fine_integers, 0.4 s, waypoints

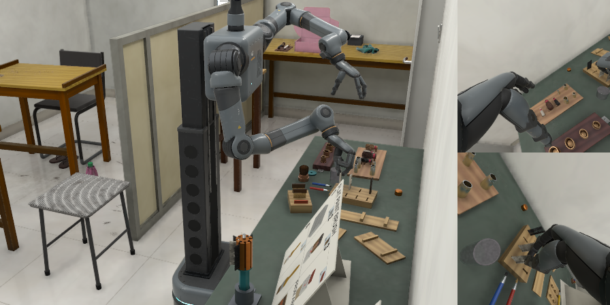R 491 -142 83, -7 -41 -91, 98 -18 0, 0, tips 23 39 124, 24 54 123, 6 44 75, -13 40 66. L 472 193 284, -3 -16 -99, -98 18 0, 96, tips 17 13 122, 29 -106 123, 6 -107 125, -18 -107 121. Base. Camera 583 -1856 885, -27 88 -39, 96 29 -1
49089,-14245,8290,21674,18100,-4722,0,2298,3921,12393,2420,5433,12256,560,4361,7507,-1312,4031,6641,47202,19254,28436,19353,-23121,1591,9600,1685,1265,12196,2906,-10597,12349,560,-10689,12459,-1799,-10702,12099,0,0,0

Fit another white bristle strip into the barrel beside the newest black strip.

48991,-14589,17142,21719,18060,-4723,0,2389,4621,12208,2320,4936,12056,560,4366,7532,-1310,4031,6630,47198,19251,28436,19354,-23121,1589,9600,1683,1260,12197,2905,-10594,12350,560,-10686,12460,-1800,-10705,12098,1,-1,1
